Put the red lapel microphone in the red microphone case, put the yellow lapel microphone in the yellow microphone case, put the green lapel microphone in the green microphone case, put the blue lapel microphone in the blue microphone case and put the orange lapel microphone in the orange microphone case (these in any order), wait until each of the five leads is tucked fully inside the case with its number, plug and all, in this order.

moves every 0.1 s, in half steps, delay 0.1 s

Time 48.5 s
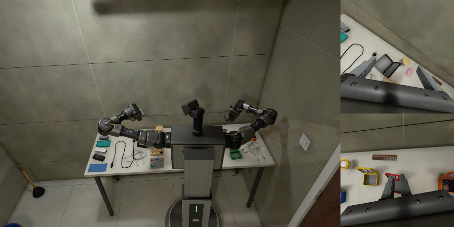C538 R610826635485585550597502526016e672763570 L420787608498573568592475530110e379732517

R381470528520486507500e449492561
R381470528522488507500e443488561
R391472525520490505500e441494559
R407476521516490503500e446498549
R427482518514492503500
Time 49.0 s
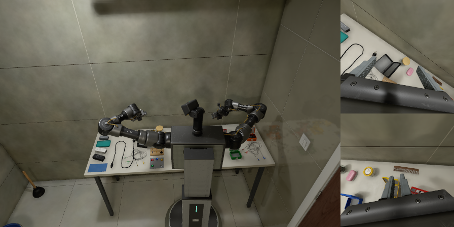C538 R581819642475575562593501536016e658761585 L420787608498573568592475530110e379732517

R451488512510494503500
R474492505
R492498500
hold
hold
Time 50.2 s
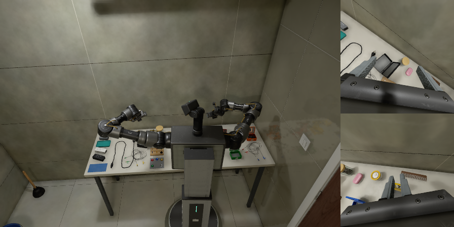C538 R574818644473571565592501538016e653762588 L419790608500573569590470531110e377738517

L506528510503500488500e480556503
L513534511503502486500e482564509
L521540515501504486500e483568517
L529538523501508486500e488572531
L541540526503510486500e490574537
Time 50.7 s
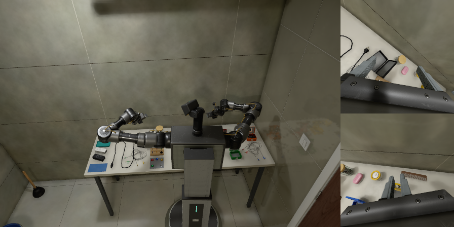C538 R574818644473571565592501538016e653762588 L423799612512570570587458527110e373754520

L554538531503512488500e492570548
L568536535503516490500
Re498500500 L576532536502520494500e506560574
Re498500500 L586528536502524496500e512550582
L592520535504526500500e520534589
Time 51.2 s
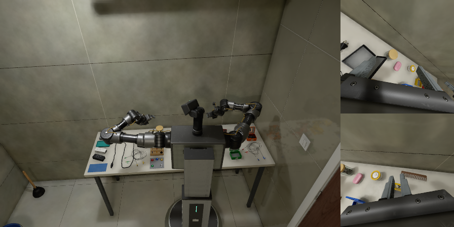C538 R574818644473571565592500538016e653762589 L441808621529567568586451512110e373771537

L596514533506526504500e523520591
R502496500502500500500 L596510529506528508500e533504592
L593506525507528512500e535490592
L587502522507528516500e541476590
Re500500502 L575498520509526520500e544466584
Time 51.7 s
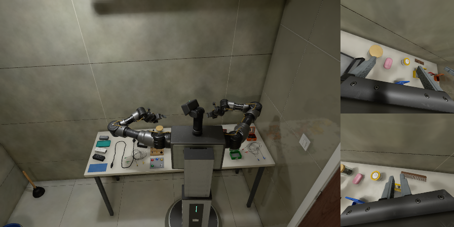C538 R575818644473571565592500538016e654762588 L465810629540567563590458488110e382771562

L567496517509524524500e548456578
L555496513509522524500e545448566
L545494514509520526500e545448558
L533494512511518525500e542446546
L525492511511514523500e538444536
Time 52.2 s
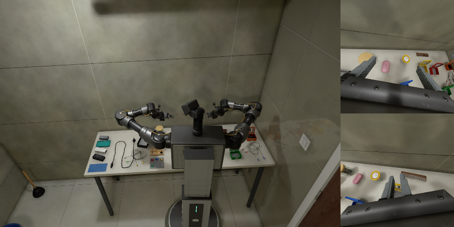C538 R575817644473571565592500538016e654762588 L479809633537570562592481467110e394758579

L517492511509510522500e533446528
L510492509507508520500e529456523
L504494510507508516500e523464513
L502494506505506512500e516472507
L500496504502502508500
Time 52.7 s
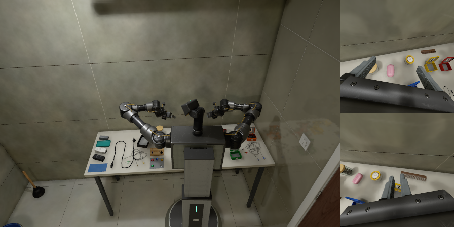C538 R575817644473571565592500538016e654762588 L482807635530571564591498459110e401747583

hold
hold
hold
B500500498
B500500492
B500500483
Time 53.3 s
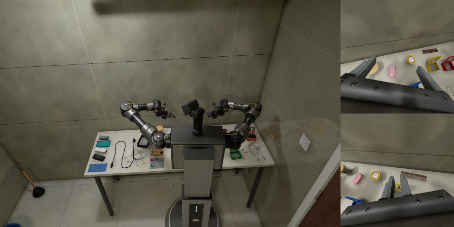C538 R575817644473571565592500538016e654762587 L482807636529571564591500458110e402747585

B500500473
L504498500 B500500464
R504500498 B500500456
L504498500502502500500 B500500448
R502500498 L502500500 B500500441
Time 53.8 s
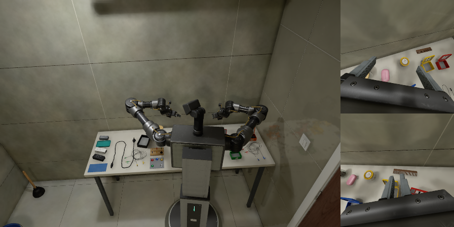C538 R593817637481571568596500527016e665762569 L499807641537571560585500448110e415747602

L502500500 B500500434
B500500430
R502500500 B500500424
L502500498 B500500421
B500500417
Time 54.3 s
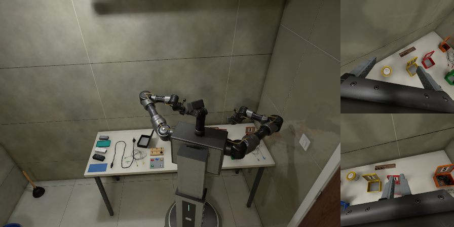C538 R626818617499571570600500501016e680762531 L537807644552570549569500427110e446747629

B500500416
R500500498 B500500416
B500500417
B500500417
B500500420
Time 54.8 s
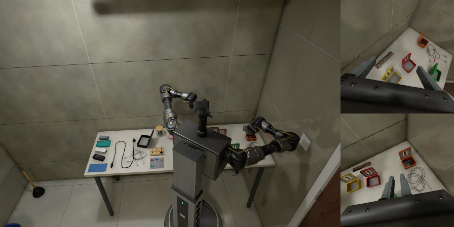C538 R658818582520571568596500471016e683762485 L581807635564570531543500410110e490747648

B500500422
B500500427
B500500434
B500500439
R498498502 B500500446
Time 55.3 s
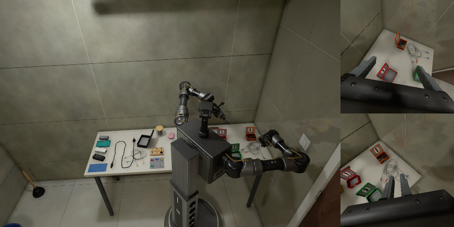C538 R675818546538571560585500447016e674762446 L615807617570570513518500402110e530747653

B500500454
L498500502 B500500463
R498500502 B500500471
B500500480
B500500489
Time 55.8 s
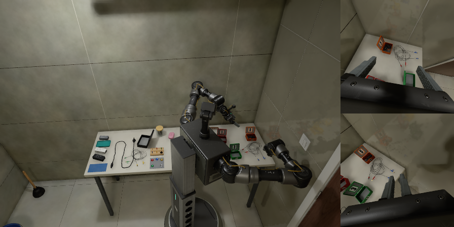C538 R680817525546571554576500435016e666762428 L631807604571570502503500400110e550747652

R500500502 L496500502 B504500501
B514500516
B523501529
R504504508 L506504508 B523501529
B514500517
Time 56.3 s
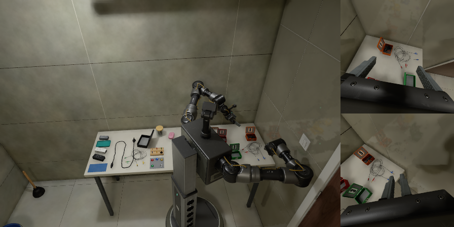C538 R685817534544571556579500438016e677762440 L632807611571570506508500400110e547747657

R498498498 L498498498
hold
hold
hold
hold
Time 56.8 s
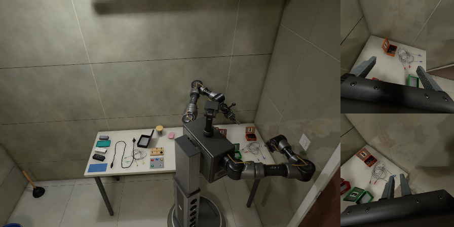C538 R685817536543570557580500440016e678762441 L631806612571570507509500400110e547747657

hold
hold
hold
hold
hold
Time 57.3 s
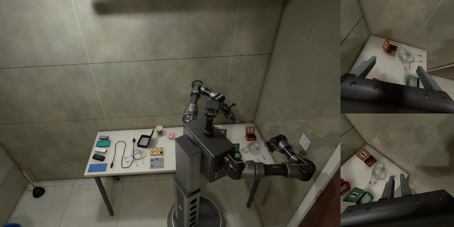C538 R686817537543571556580500440016e678762441 L632807613571570507509500400110e547747657

R499514518498498502500 L520514501500504502460
R496530534496496502500 L538526498500510504460
R492546550492492502500 L560540497500514506460
R489556563492490504500 L576550496502518508460
R486566577490490506500 L590560496502522508460
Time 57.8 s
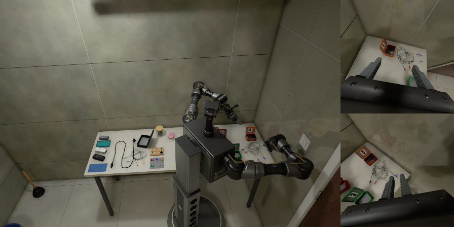C538 R685824545539574555582499443016e679767452 L641813613569573502502501400069e554754656

R486576583490488506500 L598566495500524508472
R484578587490486506500 L600568495500526506500e569542475
R484580585488486507500 L602568493500526506500e574538466
R490576577490488506500 L598568491500526506500e576542460
R493578566490490506500 L594572491500526504500e580542452
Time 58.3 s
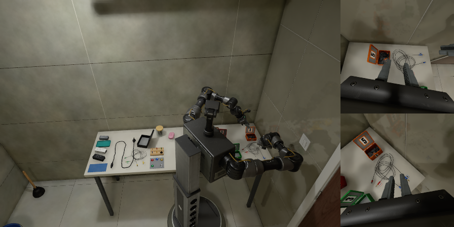C538 R681844567528581551588499453016e676778474 L667831611562578488480501402034e573765648

R499578552490492506500 L582574492500522504500
R502574542490494504500 L566572493502518504500
R506572532490494504500 L552570491502516504500
R507570528490496504500 L544572490502516506500
R509560520492498504500 L537576488502514506500
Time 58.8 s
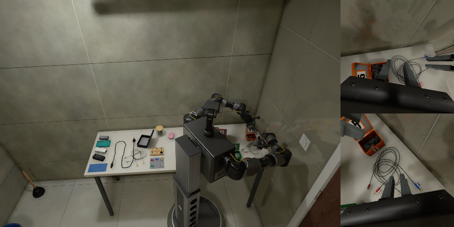C538 R682864579520587545591500459016e669788490 L685850609554581477462500408034e590775635

R507544514494498502500 L533576488504512506500
R504524506 L526564491504508504500
L520544493502506504500
L510524498
hold
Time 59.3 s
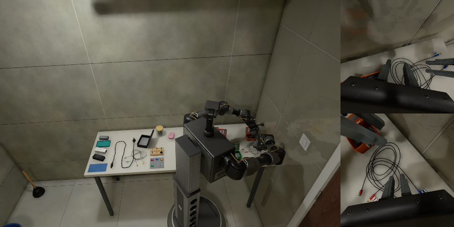C538 R683872582518589542591500460016e667791494 L692866607548584474453500411034e600784622

hold
hold
R499508512498490500496
R497516520498480500500
R495520516500476500500
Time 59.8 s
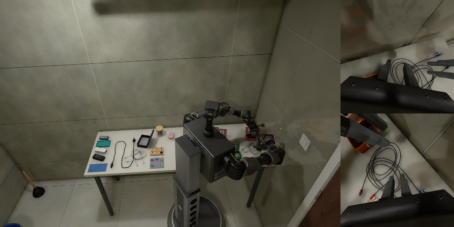C538 R683873583516589542593500464014e665791497 L692867607548584475454500411034e600784622

R498518506500478500500
R498516500500486500500
R498512498
R498508498
R500504500
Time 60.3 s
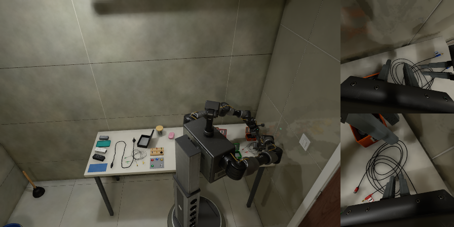C538 R682878585511589544597500476012e664793498 L692867607548584475454500411034e600784622

R496502502
R492500502
hold
R496500500
hold
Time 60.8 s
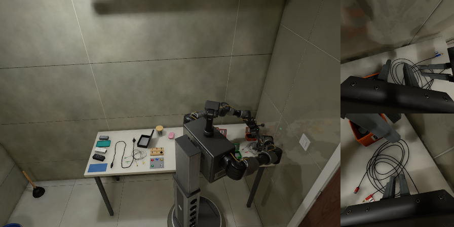C538 R681878585511589544597500476012e664793498 L692867607548584475454500411034e600784622

R500500500
hold
R500502500
R500506500
R500510500
R500500500
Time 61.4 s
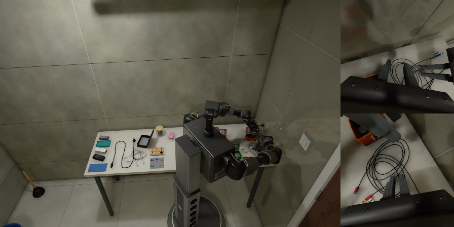C538 R681879585511589544597500476012e664794498 L692866607548584475454500411034e600784622

hold
hold
hold
hold
hold
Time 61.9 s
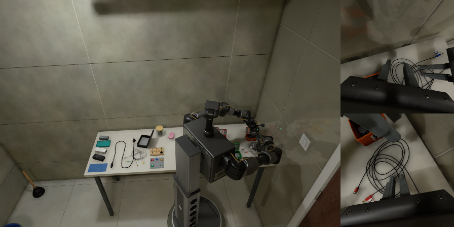C538 R681879585511589544597500476012e664794498 L692867607548584475454500411034e600784622

R500500500500500500497
hold
hold
hold
R500500500500500500497
hold
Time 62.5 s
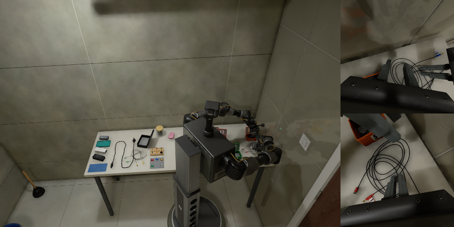C538 R681879585511589544597500476001e664794498 L692867607548584475454500411034e600784622

R500500500500500500497
hold
hold
hold
L504512496502506502500
L508524494502512504500
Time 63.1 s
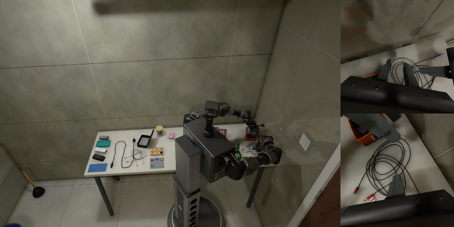C538 R681879585511589544597500476000e664794498 L693867607547584474453500412034e601785621

L511532489502514504500
L512530491502512502500
L508528494502508502500
L504524498502504500500
L502522498500502500500
